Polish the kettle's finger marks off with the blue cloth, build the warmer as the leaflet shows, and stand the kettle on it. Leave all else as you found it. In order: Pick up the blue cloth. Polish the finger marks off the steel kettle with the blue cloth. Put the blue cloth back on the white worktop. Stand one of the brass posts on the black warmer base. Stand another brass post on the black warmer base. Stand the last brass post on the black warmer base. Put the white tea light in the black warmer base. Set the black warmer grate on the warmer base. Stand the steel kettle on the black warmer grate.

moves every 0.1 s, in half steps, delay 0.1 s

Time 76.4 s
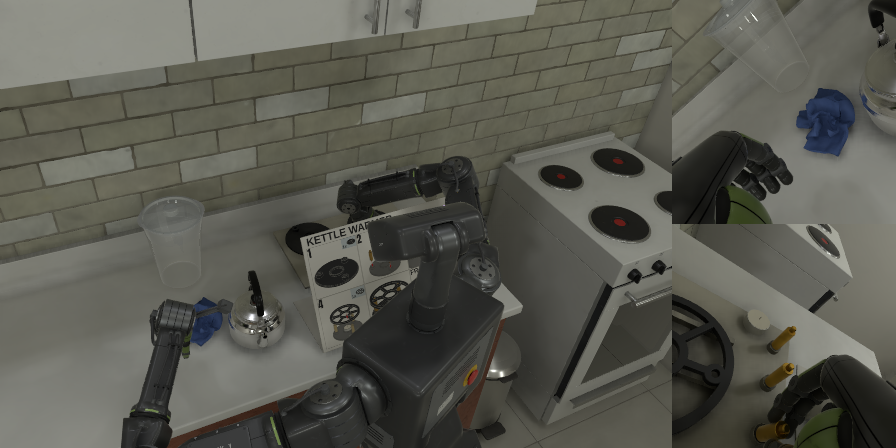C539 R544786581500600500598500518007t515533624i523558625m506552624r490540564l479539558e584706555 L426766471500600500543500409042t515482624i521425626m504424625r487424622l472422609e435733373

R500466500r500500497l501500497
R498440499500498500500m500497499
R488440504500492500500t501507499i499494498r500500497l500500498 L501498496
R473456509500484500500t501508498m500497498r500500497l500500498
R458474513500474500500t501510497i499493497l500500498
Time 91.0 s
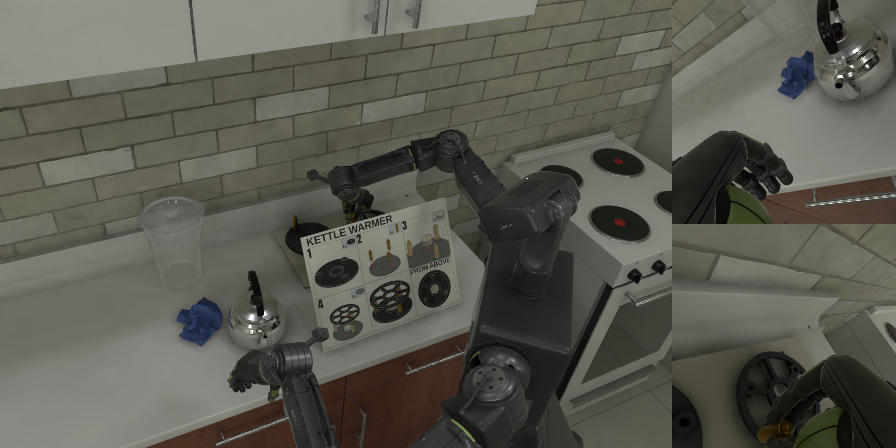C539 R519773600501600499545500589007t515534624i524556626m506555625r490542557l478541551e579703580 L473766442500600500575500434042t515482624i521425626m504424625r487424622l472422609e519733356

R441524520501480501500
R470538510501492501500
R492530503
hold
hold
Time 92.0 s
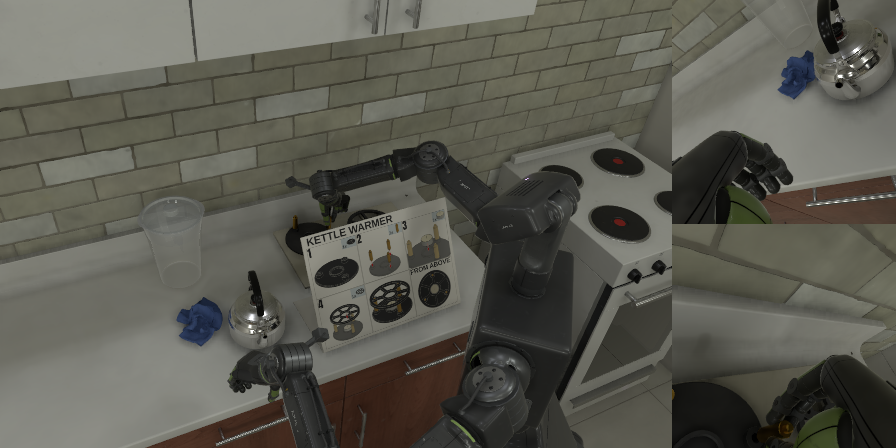C539 R507781604501600499534501594007t515534624i524556626m506555625r490543556l478542551e571709576 L473766442500600500575500434042t515482624i521425626m504424625r487424622l472422609e519733356

R503506500
R503506500
R501506499
R501508499
hold
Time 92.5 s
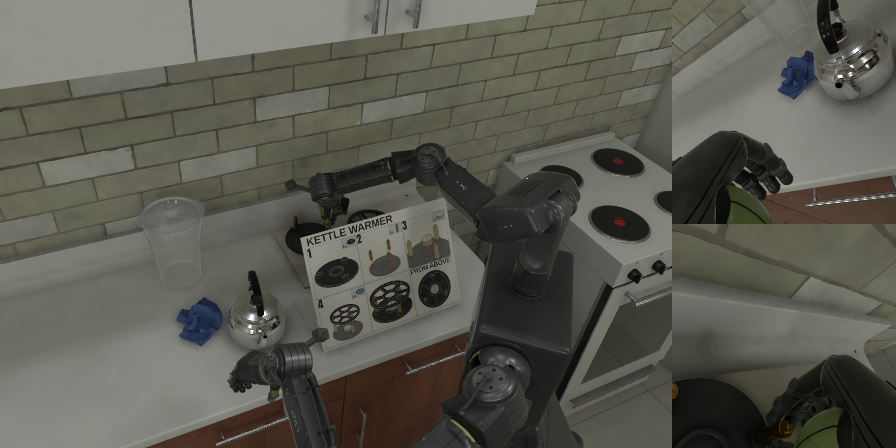C539 R507784604501600499534501594007t515534624i524556626m506555625r490543556l478542551e571710576 L473766442500600500575500434042t515482624i521425626m504424625r487424622l472422609e519733356

hold
Rt501509498i499494498m500496498
Rt500503499i500498499m500499499
Rt500499500i500501500m500501500
Rt500497500i500503500m500503500
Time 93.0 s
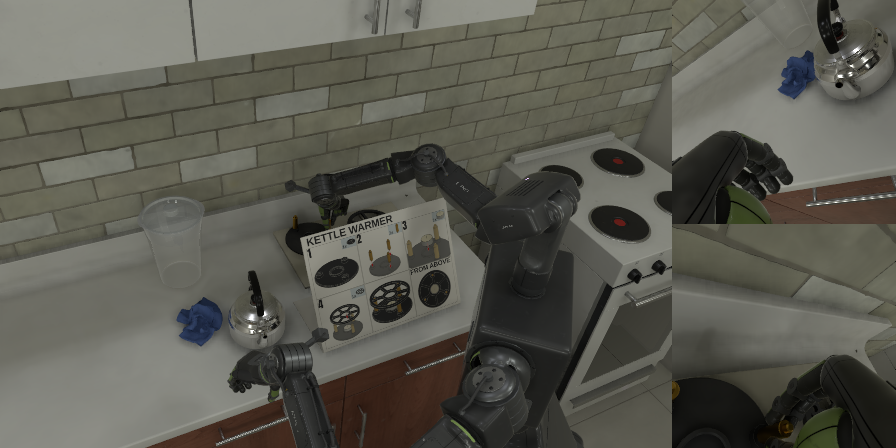C539 R507784604501600499534501594008t514533624i524556626m507556625r490543556l478542551e571710576 L473766442500600500575500434042t515482624i521425626m504424625r487424622l472422609e519733356

Rt500495500i500505500m500505500
Rt500488500i501514500m500514500r500498503l500500503
Rt500493500i499512499r500498506l500499503
Ri499507499m500508500r500499505l501498506
Ri499501500r500500503l500499504
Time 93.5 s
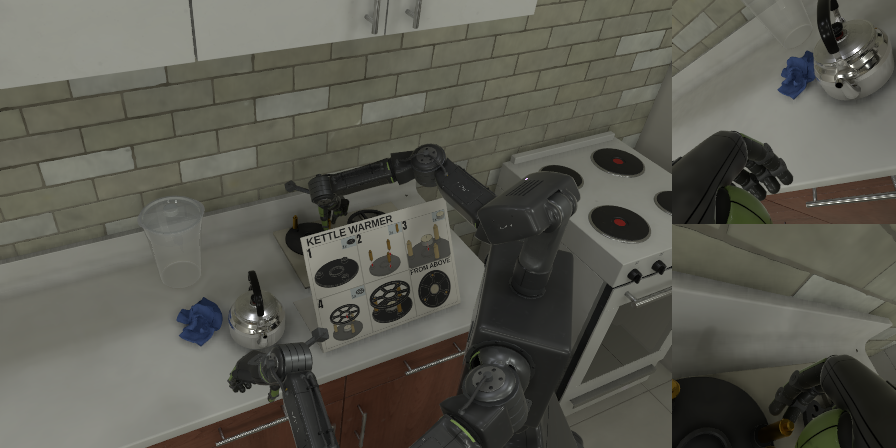C539 R507785604501600499534501594031t514523624i524569625m507569625r490541560l478541554e571710576 L473766442500600500575500434042t515482624i521425626m504424625r487424622l472422609e519733356

Rt501501500r500500502l500500503
R503492500r500500502l500500502e496492496
R503464500r500500502
R506436497r500500502
R530440493500510500500r500500502l500500501
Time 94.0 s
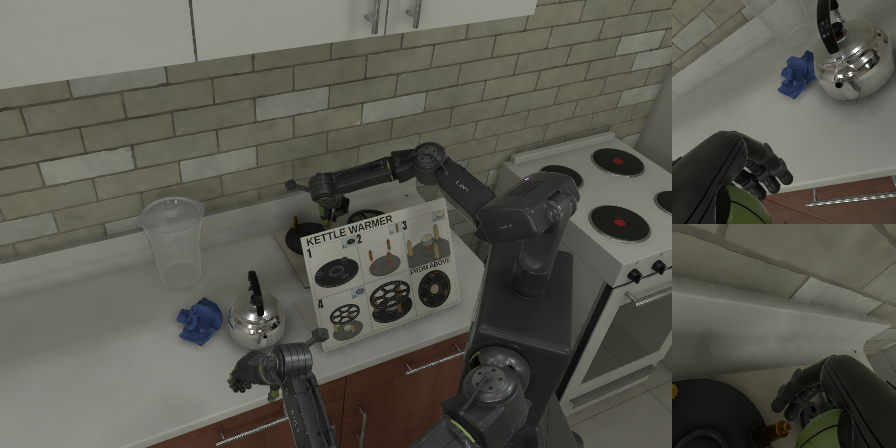C539 R507780604501600499534500594030t515524624i524569625m507570625r490541564l478540558e572706577 L473766442500600500575500434042t515482624i521425626m504424625r487424622l472422609e519733356

R559462489500520500500
R583482484500528500500r500499501e552484524
R599494483500534500500r500499501l501499501e559488525
R605500483500536500500
R606502481500536500500
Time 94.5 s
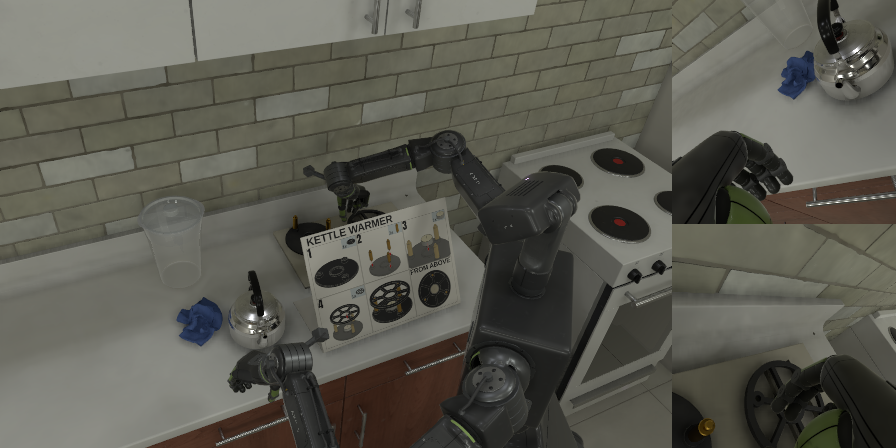C539 R526773601500600499555500583030t515524624i524569625m507570625r490540566l479539560e588703583 L473766442500600500575500434042t515482624i521425626m504424625r487424622l472422609e519733356

R607502480500538500500
R609502481501538499500
R609502481500538497500e576514514
R606502481499536499500
R606502481500536500500
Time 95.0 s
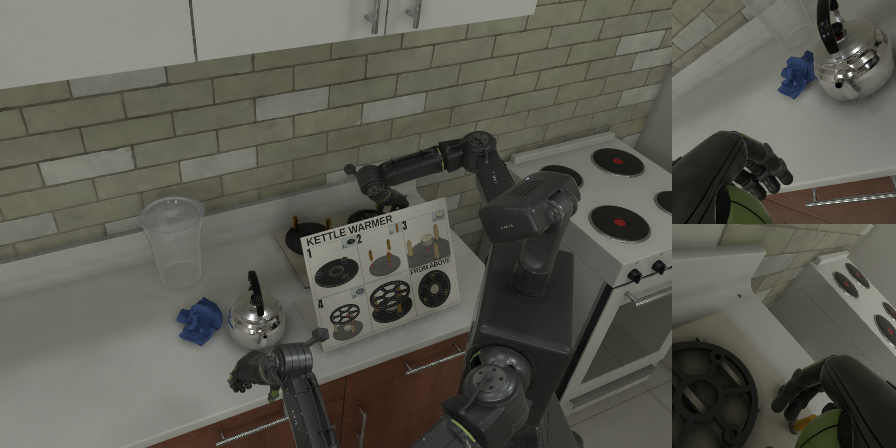C539 R555774596500600500580500560030t515524624i524569625m507570625r490540566l479539560e610708588 L473766442500600500575500434042t515482624i521425626m504424625r487424622l472422609e519733356

R599502480500534500500
R562500486499522499500
R523500494
R501498499500502497500
R499498499
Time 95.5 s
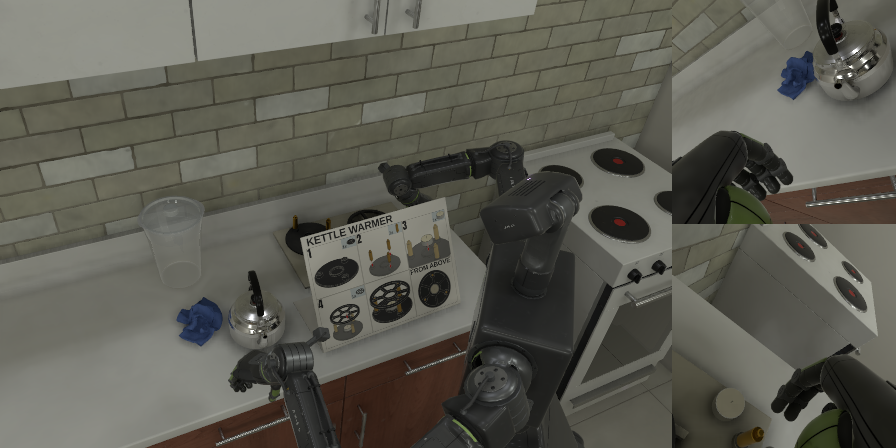C539 R572774593500600500590501543030t515524624i524569625m507570625r490540566l479539560e622712589 L473766442500600500575500434042t515482624i521425626m504424625r487424622l472422609e519733357

R501502499
R504520499
R503540500
R503550500
R503548500501502501500
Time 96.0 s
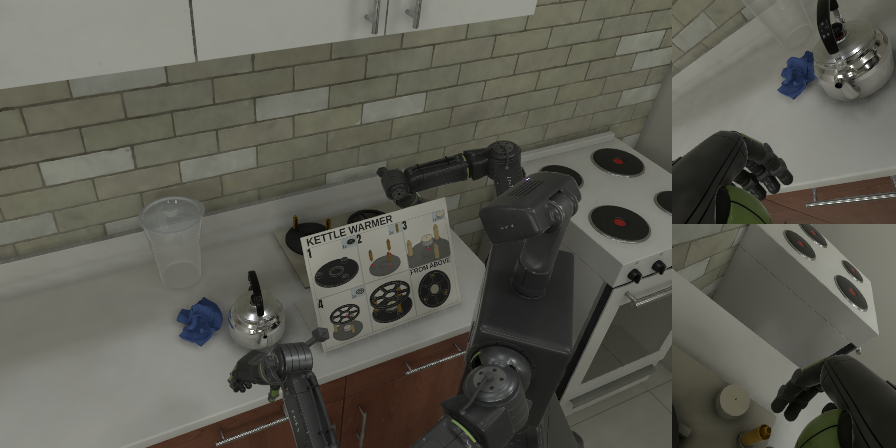C539 R572781594501600500590500543030t515524624i524569625m507570625r490540566l479539560e620713589 L473766442500600500575500434042t515482624i521425626m504424625r487424622l472422609e519733356

R500528500
hold
hold
Rt500504501i500495500m500496501
R503498497
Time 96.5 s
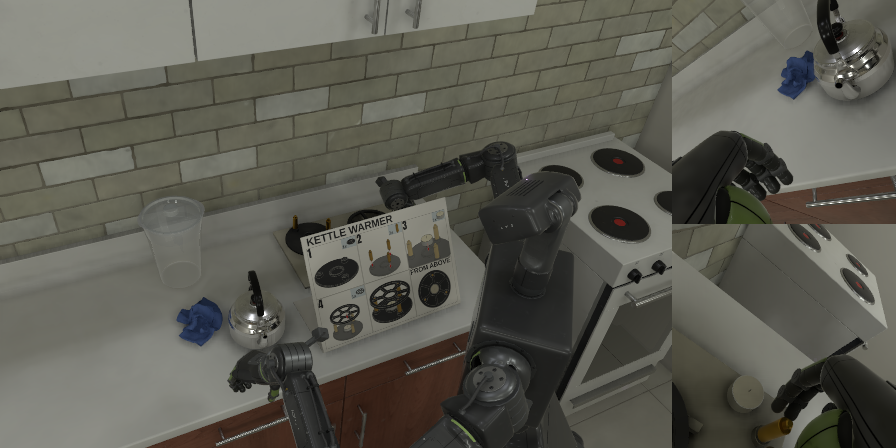C539 R572786594500600500591500542030t515525624i524569625m507570625r490540566l479539560e619714589 L473766442500600500575500434042t515482624i521425626m504424625r487424622l472422609e519733356

Rt500504500i500495500m500495500
Rt500506500i500495500m500494500
Ri500495500m500494500
Rt500504500i500494500m500495500
Rt500505500i500494500m500494500
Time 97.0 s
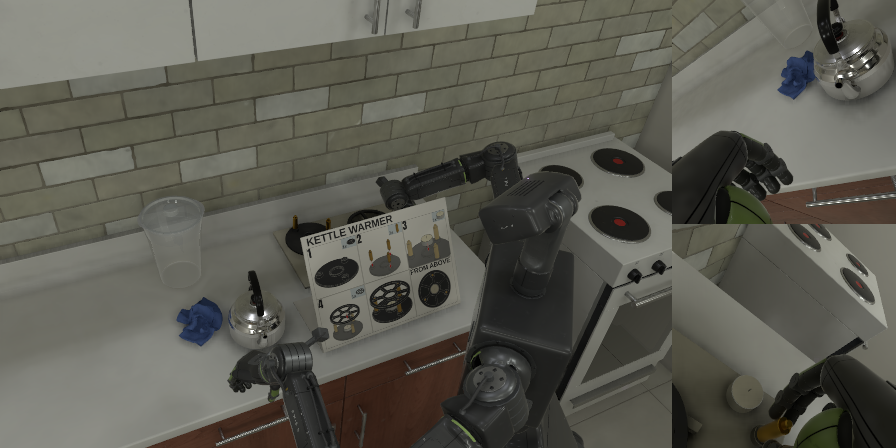C539 R572786594500600500591500542014t515532625i524561626m507561626r490540566l479539560e619714589 L473766442500600500575500434042t515482624i521425626m504424625r487424622l472422609e519733356

Rt500505500i500494500m500494500
Rt500501500i500499500m500494500
Rt500500499
Rt500508497i499494498m500498498r500500499l500500499
Rt501514496i499492497m499497497r500500497l500500498
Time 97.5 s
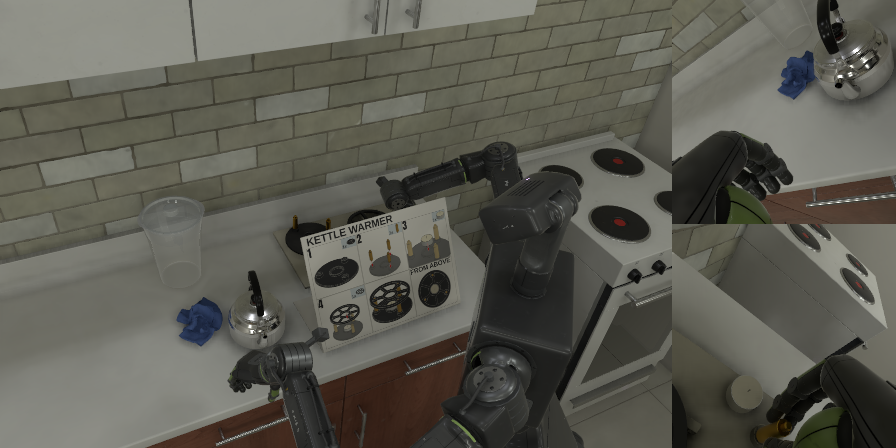C539 R572786594500600500591500542009t515533625i524558626m507555626r490540566l479539560e619714589 L473766442500600500575500434042t515482624i521425626m504424625r487424622l472422609e519733356

R501492499l501500497
R500464497t501511497i498493498r500500497
R493436496500498500500r500500497l501500497
R472436494500492500500i497491497r500500497
R448456490501484499500t502512497m500496499r500500497l500500498e449470500
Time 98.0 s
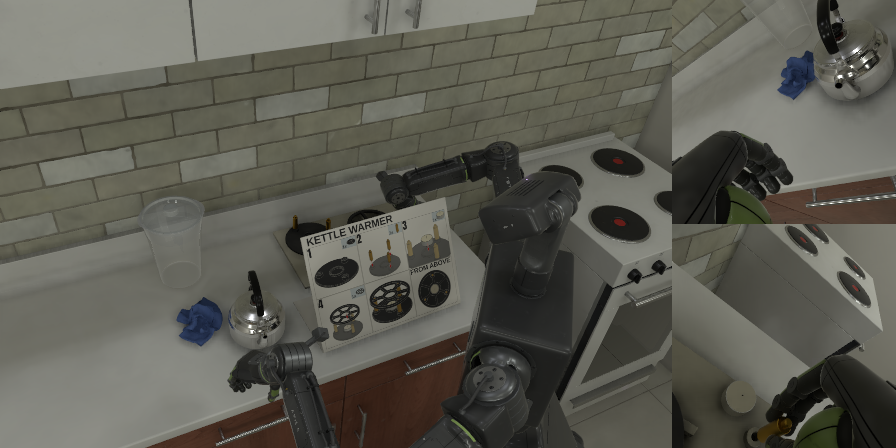C539 R570777594500600500590500543006t515536624i525558626m506555625r490540562l480539556e619712589 L473766443500600500575500434042t515482624i521425626m504424625r487424622l472422609e519733356

R419478487501476499500t502513496i498490496r500500497l500500498e421464497
R401492486500472500500t502514495l500500498e407468492
R397498485500470500500m500496498r500501498l500501498e404478486
R397496485500470500500e405478479
R395496483500468500500t503513496i497489496r499501498l500501499
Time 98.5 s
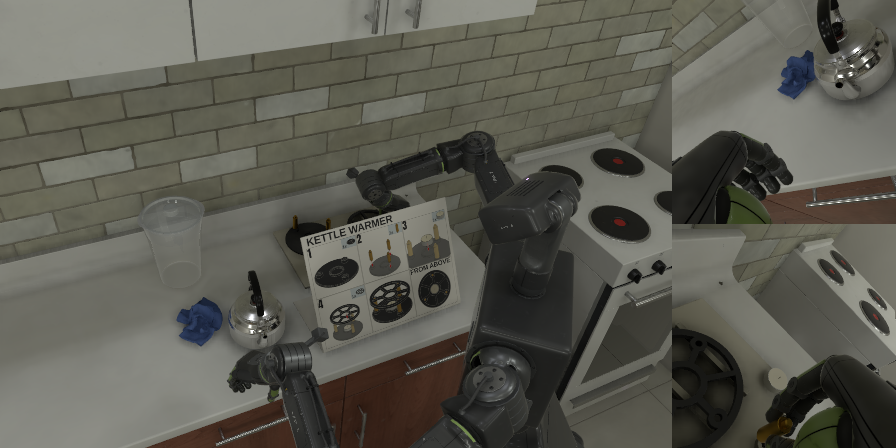C539 R546774590501600500577499564005t515536624i525558626m506554625r491540558l479540553e594704586 L473766443500600500575500434042t515482624i521425626m504424625r487424622l472422609e519733356

R397498485501468501500
R394498485500468503500
R394498485499470501500r500502499l500501499
R395498486500470500500e421498455
R395498486501468501500
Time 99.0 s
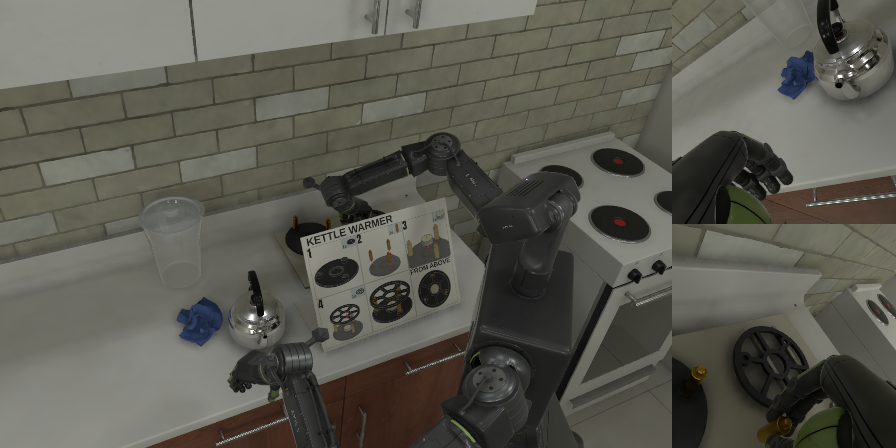C539 R516774586501600500556499583005t515536624i525558626m506554625r490542556l478541551e572703576 L473766442500600500575500434042t515482624i521425626m504424625r487424622l472422609e519733356

R400498487500468503500
R411504487500472503500
R442522493501482501500
R472538497501492501500
R493528501
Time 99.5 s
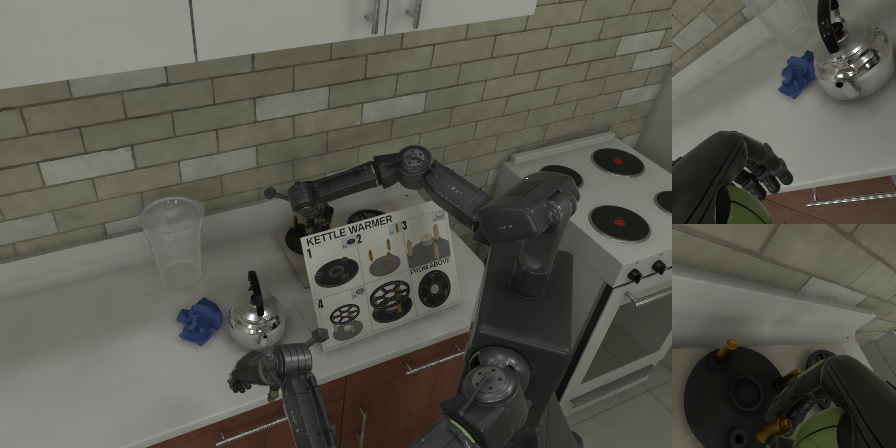C539 R494778583502600500535499594005t515536624i525558626m506554625r490542556l478541551e558709565 L473766442500600500575500434042t515482624i521425626m504424625r487424622l472422609e519733356

hold
hold
hold
hold
hold
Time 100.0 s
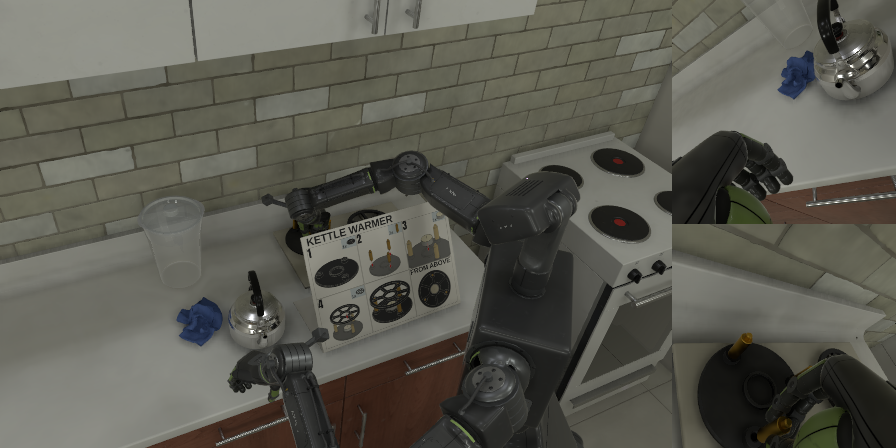C539 R493780583501600501534499594005t515536624i525558626m506554625r490542556l478541551e558709565 L473766442500600500575500434042t515482624i521425626m504424625r487424622l472422609e519733356

R501502501503500500500
R500506503506500500500
R501506501
R503506500
R503508500i497488496m500498499l500501500
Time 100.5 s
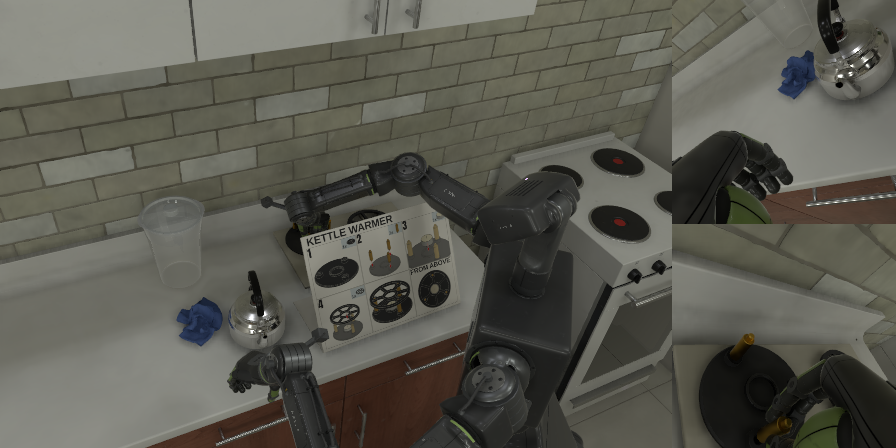C539 R493782583501600503534497594005t515536624i525558626m506554625r490542556l478541551e557711565 L473766442500600500575500434042t515482624i521425626m504424625r487424622l472422609e519733356

R501508499
R501508499
R503508500
hold
R503502500
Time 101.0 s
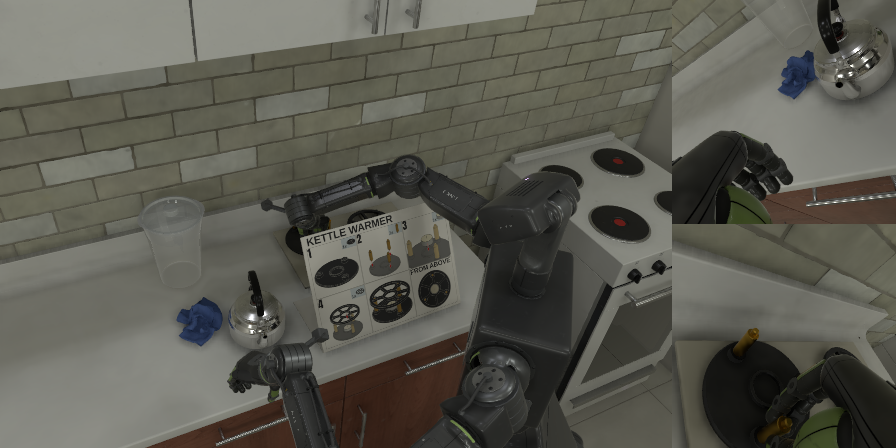C539 R492784583501600503534497594005t515536624i525557626m506554625r490543556l478542551e556712564 L473766442500600500575500434042t515482624i521425626m504424625r487424622l472422609e519733356

hold
hold
R503498500
hold
hold
hold
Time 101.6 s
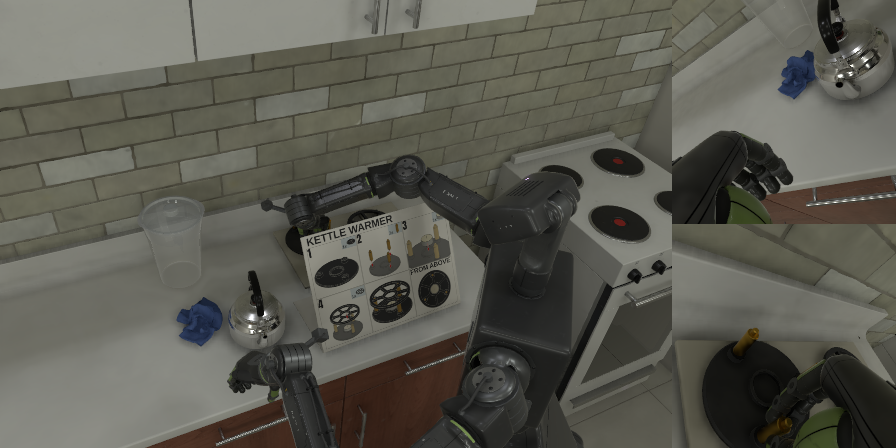C539 R492784583501600503534497594005t515536624i525557626m506554625r490543556l478542551e556712564 L473766442500600500575500434042t515482624i521425626m504424625r487424622l472422609e519733356

R503498500
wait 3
Rt503510498i498491497m500499500
Rt501503499i499497499
Rt500499500i500501500m500501500
Rt500497500i500504500m500503500
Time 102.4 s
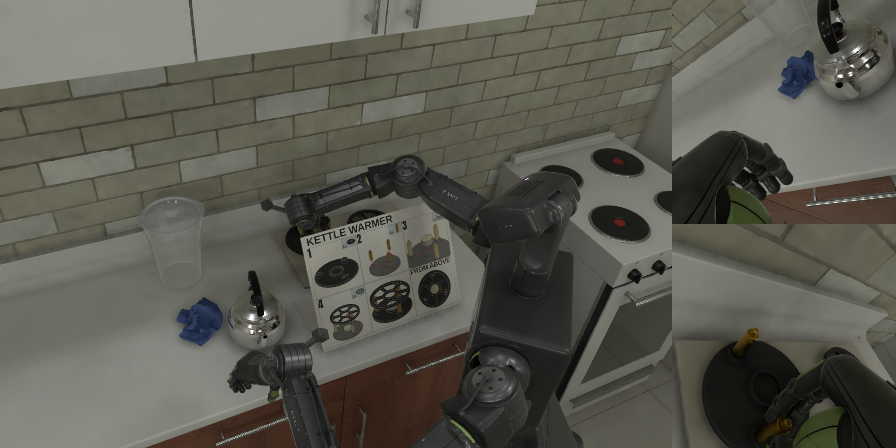C539 R492784583501600503534497594006t515535625i525558626m506554625r490543556l478542551e556712564 L473766442500600500575500434042t515482624i521425626m504424625r487424622l472422609e519733356

Rt500495500i500506500m500507500
Rt500487499i500514499m500516500r500498503l500500503
Rt500491500i499510499m500513500r500498506l501498505
Rt500495500i499505499m500507500r500499504l501497506
Rr500500503l500499503
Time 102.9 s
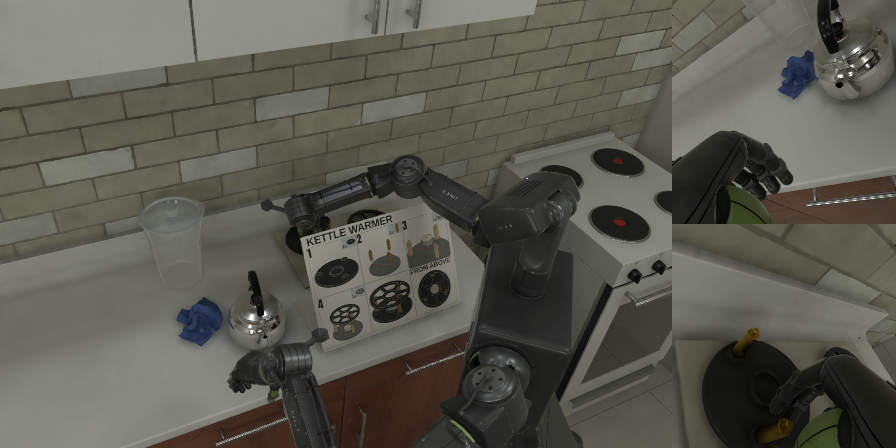C539 R492784583501600503534497594031t515524624i524571625m506569625r490541560l478541555e556712564 L473766442500600500575500434042t515482624i521425626m504424625r487424622l472422609e519733356

Rr500500502l500500502
R503490500i500499500l500500502
R503462500r500500502l501499503
R510438501t500493500i500507500m500508500r500500502
R537446508499506499500t500489500i500511500m500511500r500500502
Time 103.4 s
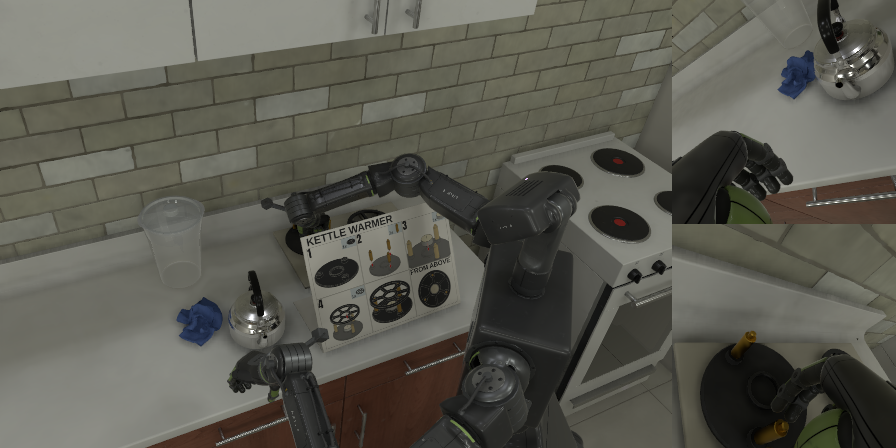C539 R492779583501600503534497594031t515524625i524570625m506569625r490541564l479539559e558708566 L473766442500600500575500434042t515482624i521425626m504424625r487424622l472422609e519733356

R562466517497512497500r500500502
R586484524496516496500e557482542
R600496527494518494500e565488545
R608500528494520494500e575496547
R606502529494520494500e575498541
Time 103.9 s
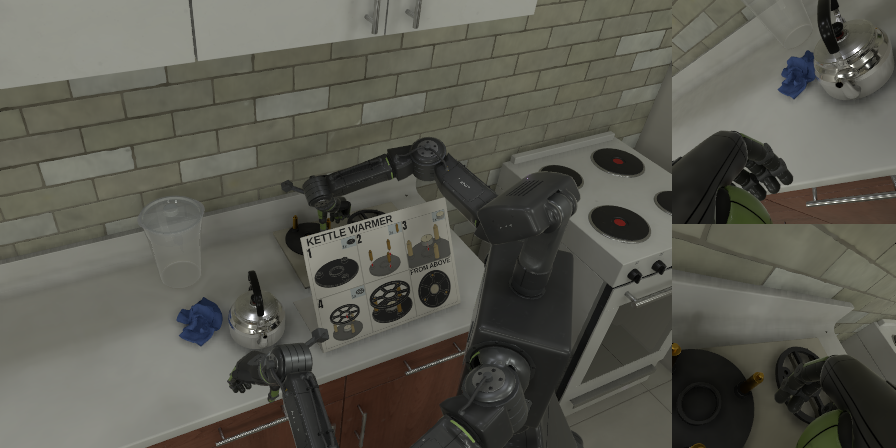C539 R513773589504600500546499589052t515513625i524580625m506580625r490541566l479539560e575704578 L473766442500600500575500434042t515482624i521425626m504424625r487424622l472422609e519733356

R606502529494520494500
R606500527494520494500
R605500525493520493500
R606502527494520492500
R605500528496518493500
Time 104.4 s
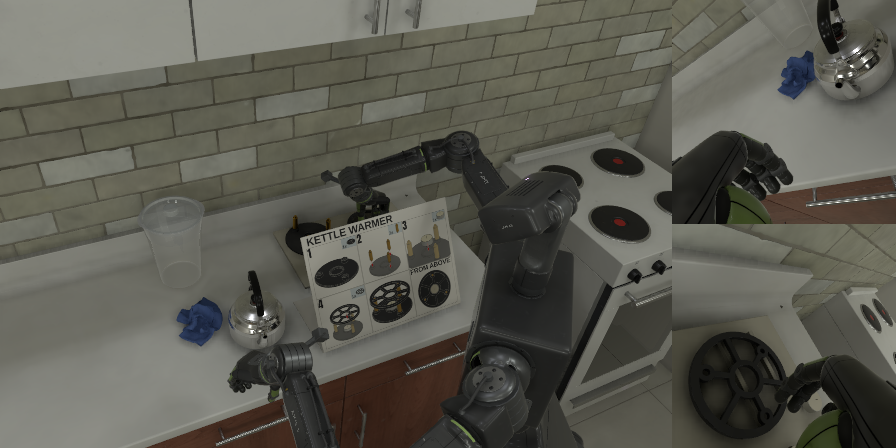C539 R542774597508599493562500578052t515513625i524580625m506580625r490541566l479539560e598706587 L473766442500600500575500434042t515482624i521425626m504424625r487424622l472422609e519733356

R605500528494518494500
R606500527494520494500
R599506525496518493500
R576520520497514494500
R550528510497510497500
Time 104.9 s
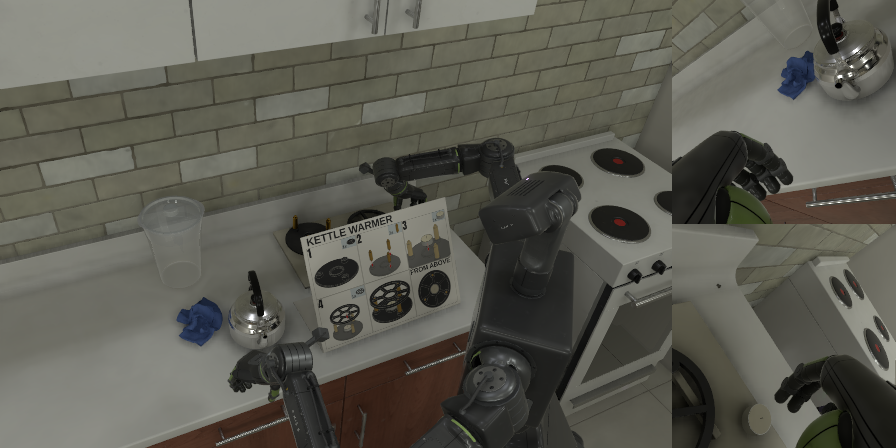C539 R570775604511598487575500567052t515513625i524580625m506580625r490541566l479539560e621713589 L473766442500600500575500434042t515482624i521425626m504424625r487424622l472422609e519733356

R523520503
hold
hold
hold
hold
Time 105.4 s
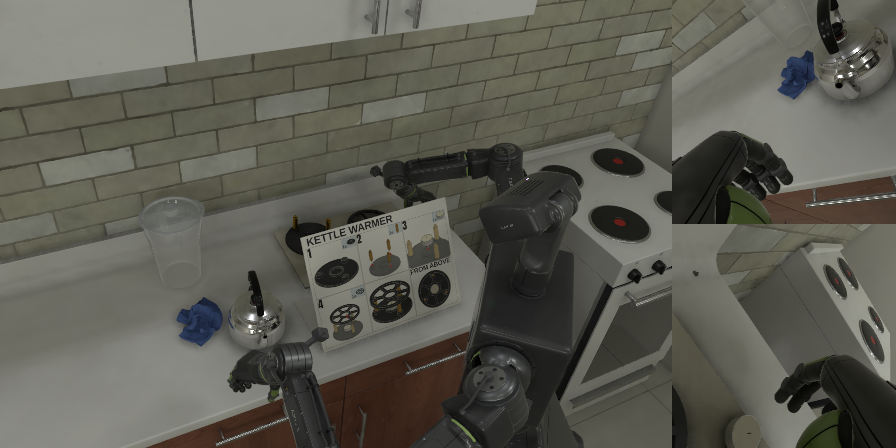C539 R574779605512598485577500564052t515513625i524580625m506580625r490541566l479539560e623714589 L473766442500600500575500434042t515482624i521425626m504424625r487424622l472422609e519733357

R501500499
R501524499
R500548500e483496500
R500558500501500499500e479504504
R500552500
R503534497
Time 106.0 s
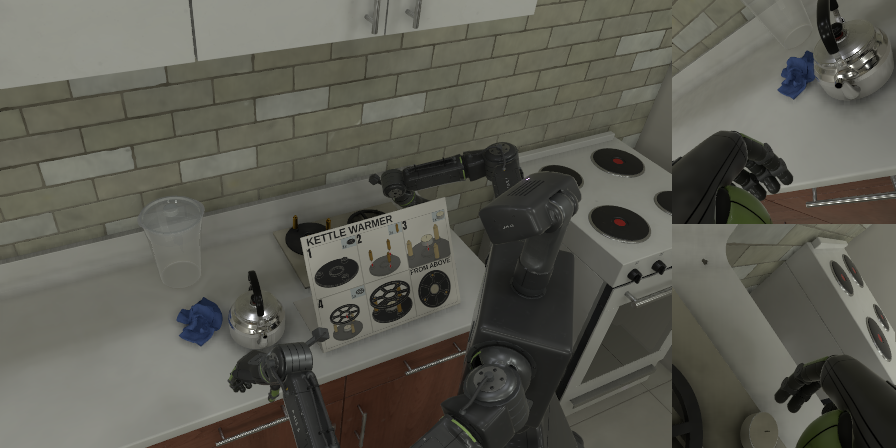C539 R574790606513598486577499564052t515513625i524580625m506580625r490541566l479539560e619715589 L473766442500600500575500434042t515482624i521425626m504424625r487424622l472422609e519733356

R501508499
hold
Rt501507500i500495500m500495500
hold
Rt500506500i500495500
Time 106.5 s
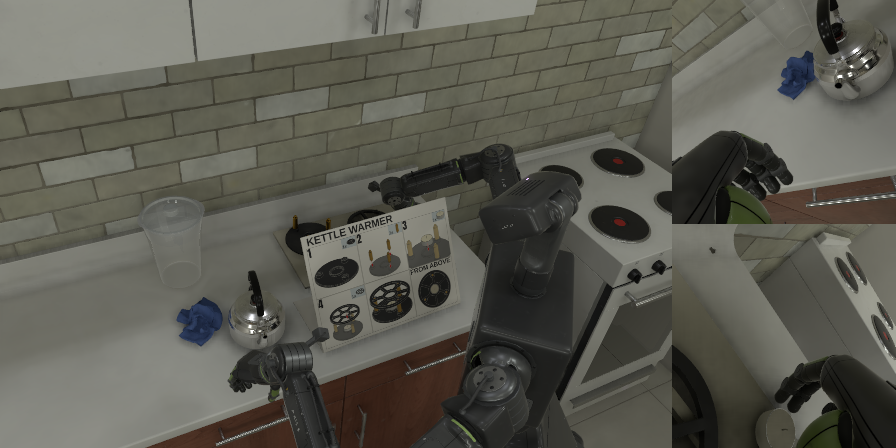C539 R574793606512598486577500564047t515516625i524578625m506578625r490541566l479539560e619716589 L473766442500600500575500434042t515482624i521425626m504424625r487424622l472422609e519733356

Rt500505500i500495500m500496500
Rt500504500i500495500m500496500
Rt500504500i500495500m500496500
Rt500504500i499500500m500496500
Rt500500499m500495500
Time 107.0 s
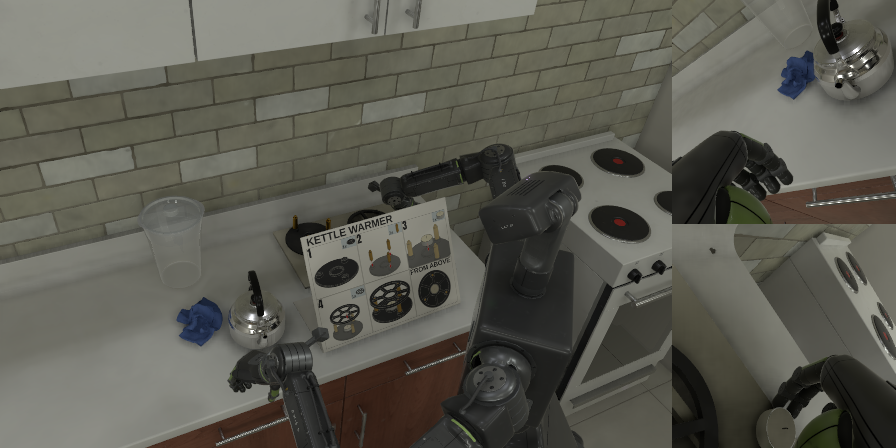C539 R574793606512598486577500564035t515523625i524573626m506572625r490541566l479539560e619716589 L473766443500600500575500434042t515482624i521425626m504424625r487424622l472422609e519733356

Rt500503499i499497500m500499500l500500499
Rt500508498i500495499m500498499r500500497l500500497
Rl501500497
Rm500497499r500500497
Rt500506499r500500497l501501497
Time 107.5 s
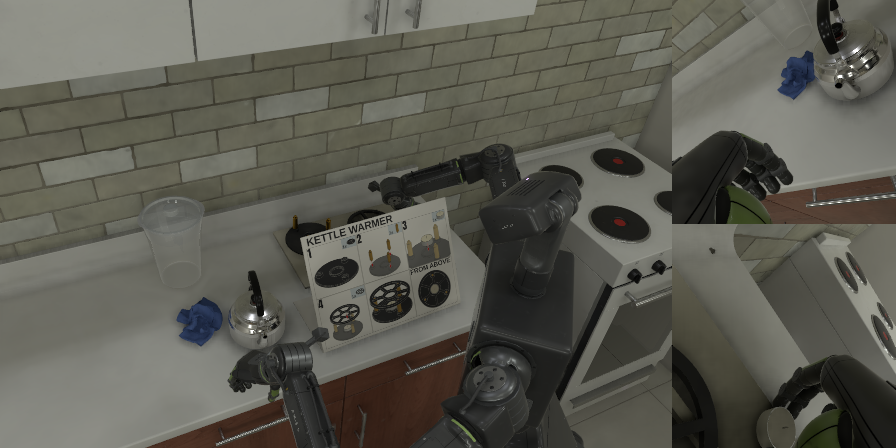C539 R574793606512598486577500564033t515524624i524572625m506572625r490540563l479539557e619716589 L473766443500600500575500434042t515482624i521425626m504424625r487424622l472422609e519733356

Rt501506499
Rr500500497
R500496497r500500497l500500498
R500486497
R500472497
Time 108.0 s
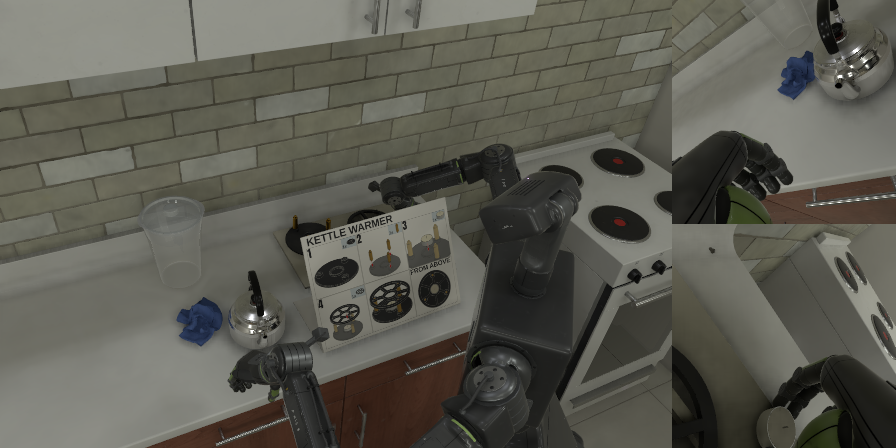C539 R574792606513598486577500564033t515524624i524572625m506571625r490540559l479540554e619716589 L473766443500600500575500434042t515482624i521425626m504424625r487424622l472422609e519733356

R501450499t500505500r499501499l500501499
R501430499t500504500i499497500r499502500l500501500
R497426497m500498499
R487434496499498499500t501506499
R462454493499484499500t501508498i500496499m500497499
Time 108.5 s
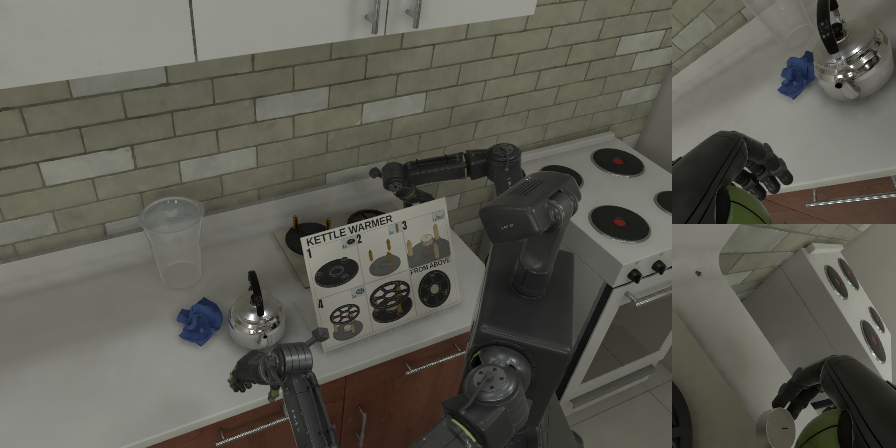C539 R573777606512598486576500565033t515523625i523571626m506571625r490542558l478541553e622714589 L473766442500600500575500434042t515482624i521425626m504424625r487424622l472422609e519733356

R435474492500470500500t501507498e448476502
R419490490500464500500t500505499e435474500
R412496489500464500500e428476496
R412498489500462500500t500506499r500500501
R414496487501462501500
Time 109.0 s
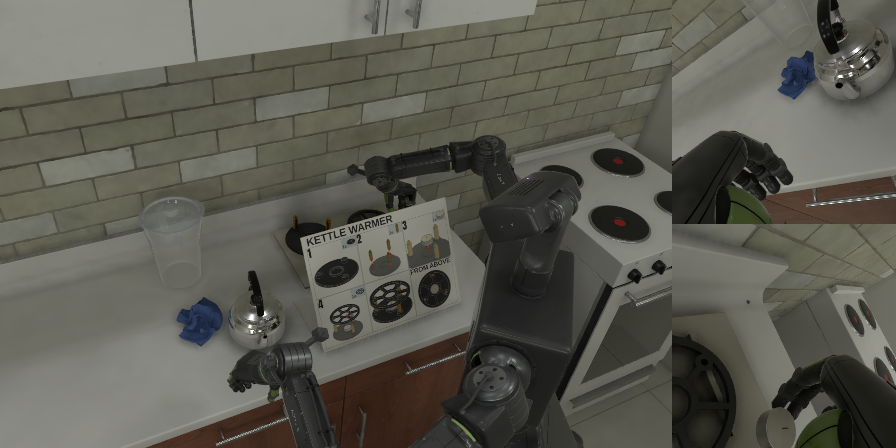C539 R553773604517598489555500584033t515523624i524571625m506571625r490542559l478541553e605708588 L473766443500600500575500434042t515482624i521425626m504424625r487424622l472422609e519734357

R412496486501462501500t501507499
R412498489501464501500t501508499r500500499
R412498489499464501500
R414498490499462501500m500497499l500500499e441490480
R412496489500462503500r500501499e441490478
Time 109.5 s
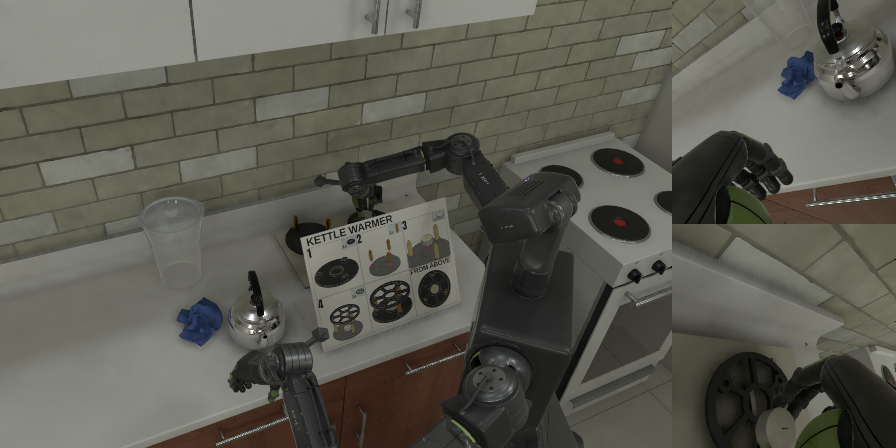C539 R528772601519598495522500598032t515524625i524571625m506571625r490542559l478541553e587706584 L473766442500600500575500434042t515482624i521425626m504424625r487424622l472422609e519733356

R412496489501464501500e443494475
R412498489501464501500
R414498490500462503500
R417502490500462503500
R426508492501466501500
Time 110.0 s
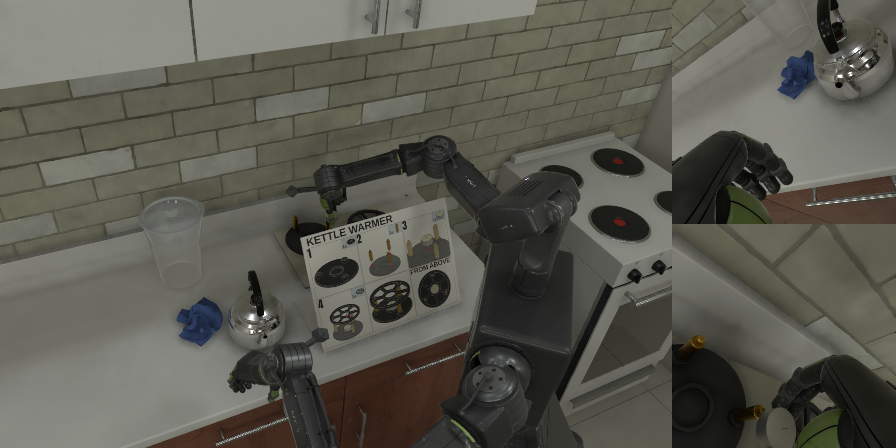C539 R504773598520598502486501599032t515524625i524571625m506571625r490543558l478541552e572706577 L473766442500600500575500434042t515482624i521425626m504424625r487424622l472422609e519733356

R449522494501476501500
R475536497
R493548499499498501500e484522490
R500552500t501506499m500498500e486522492
R504534501501500501500r500499501l501500501
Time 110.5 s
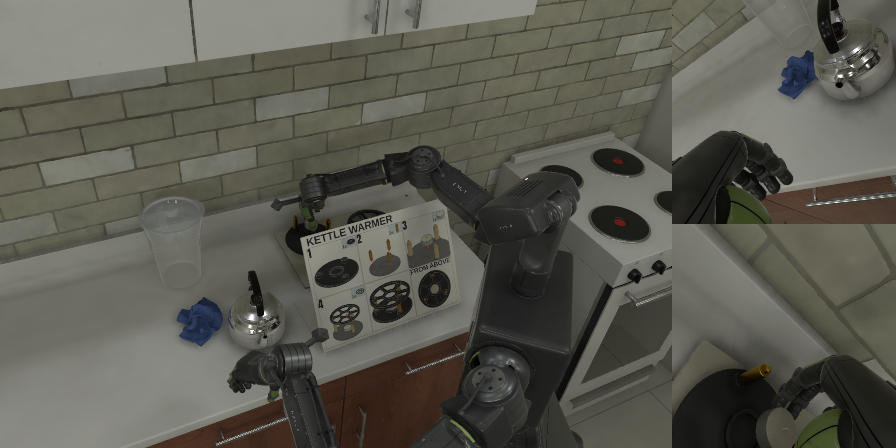C539 R494782597519598505472501596032t515524625i524571625m506571625r490543558l478541552e566712573 L473766442500600500575500434042t515482624i521425626m504424625r487424622l472422609e519733356

hold
hold
hold
hold
R501506501
R500514503
